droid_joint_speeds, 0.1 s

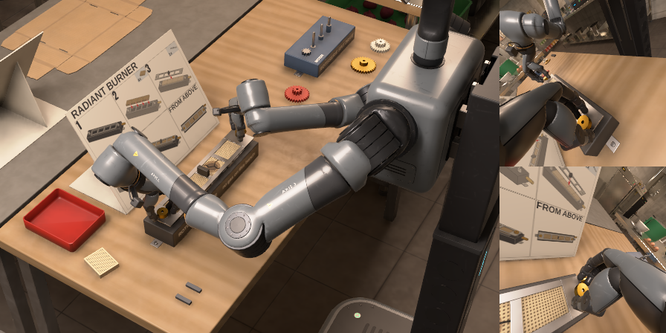R joints 25 6 -46 95 -15 -113 95, 523 -48 905, 0 1 -100, 63 -78 -1, 30, tips 17 23 124, 26 70 125, 6 70 124, -13 40 66. L joints 34 51 -25 81 96 -98 -91, 538 295 903, 1 0 -100, 40 92 0, 30, tips 17 -23 123, 26 -70 124, 6 -70 125, -13 -40 66. Torso joints 707. Camera -266 1338 2277, 35 -64 -69, -88 -48 0

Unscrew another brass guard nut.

[0.03, -0.03, -0.01, -0.07, -0.03, -0.08, 0.04, 0.69, 0.000, 0.000, 0.000, 0.000, 0.000, 0.000, 0.000, 0.000, 0.000, 0.000, 0.000, 0.000, 0.01, -0.01, 0.00, -0.03, 0.00, -0.03, -0.05, 0.68, 0.000, 0.000, 0.000, 0.000, 0.000, 0.000, 0.000, 0.000, 0.000, 0.000, 0.000, 0.000, 0.000]
